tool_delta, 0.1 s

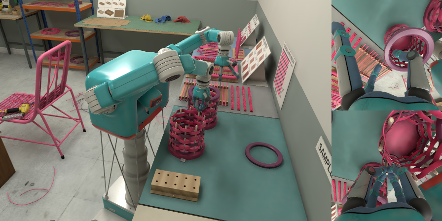R 179 673 1061, -1 100 1, -83 -1 56, 1, tips 0 -7 122, 7 0 123, 0 8 122, -7 0 123. L 309 599 1272, 0 100 -1, -21 -1 -98, 39, tips 0 26 123, 95 0 110, 0 -26 123, -95 0 109. Base. Camera 880, 1 54 84, 100 -2 0

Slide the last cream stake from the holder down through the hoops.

R500501506500500500499t500518487i471500476m500472477r529500477 L500500500500500500501t500501500i502500498m500500500r498500498
